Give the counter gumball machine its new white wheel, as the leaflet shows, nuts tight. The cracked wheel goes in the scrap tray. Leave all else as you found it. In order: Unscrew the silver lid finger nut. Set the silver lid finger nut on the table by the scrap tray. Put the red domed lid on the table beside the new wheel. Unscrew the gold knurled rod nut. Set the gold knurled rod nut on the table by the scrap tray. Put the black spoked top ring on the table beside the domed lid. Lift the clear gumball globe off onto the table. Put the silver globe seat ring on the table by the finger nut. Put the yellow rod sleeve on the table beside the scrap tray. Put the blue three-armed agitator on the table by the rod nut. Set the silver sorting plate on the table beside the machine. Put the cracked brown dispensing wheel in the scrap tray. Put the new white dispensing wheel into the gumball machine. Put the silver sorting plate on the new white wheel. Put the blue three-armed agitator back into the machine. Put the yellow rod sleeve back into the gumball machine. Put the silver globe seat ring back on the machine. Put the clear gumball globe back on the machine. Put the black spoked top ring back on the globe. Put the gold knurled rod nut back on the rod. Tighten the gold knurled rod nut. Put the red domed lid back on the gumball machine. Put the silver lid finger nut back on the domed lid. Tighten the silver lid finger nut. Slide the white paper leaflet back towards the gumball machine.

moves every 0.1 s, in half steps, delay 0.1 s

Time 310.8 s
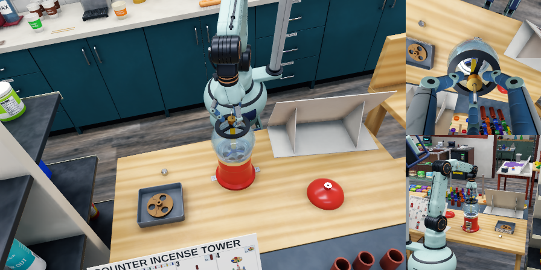C545 R504657426500600500599500511041t500472646i524514646m475514647e519577509

R500500500500392500500
R500500500501388499500
R500500500501398499500
R500500500499436499500
R500500500499478499500
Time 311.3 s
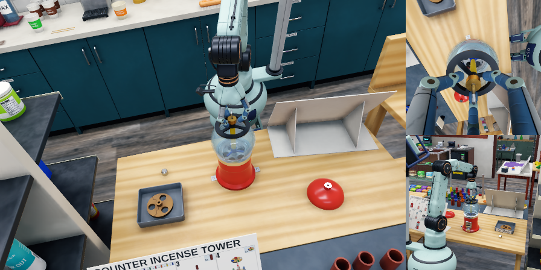C545 R504657426500600501553499585041t500472646i524514646m475514647e519577509

hold
hold
Rt500504500i497498500m504498500
hold
R500500500500502500500t500504500i497498500m504498500
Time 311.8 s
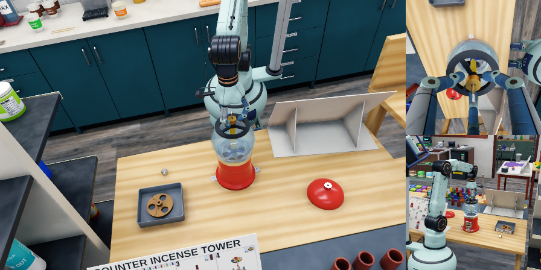C545 R504657426501600500545500590037t500474646i523513646m477513647e519577509

Rt500504500i496498500m504498500
R500500500500502500500t500504500m504498500
Rt500504500i496498500m504497500
R500500500500502500500t500504500i496498500m500500499
R500500500500504500500t500499500i496498500m499500499
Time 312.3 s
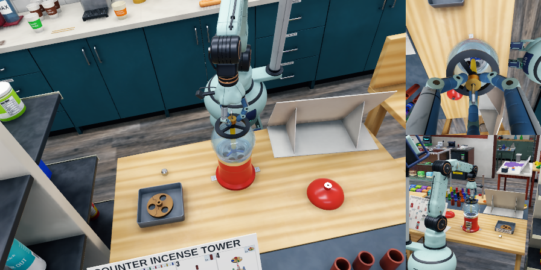C545 R504657426501600500546500589027t500480646i518511646m481511647e519577509

Rt500501500i499499500m503498499
R500500500500508500500t500508497i492495496m512493496
R500500500501546501500t500512495i487492493m516491493
R500500500500586503500t500512494i484492491m517490491
R500500500499606501500t500514493i482491490m519488489
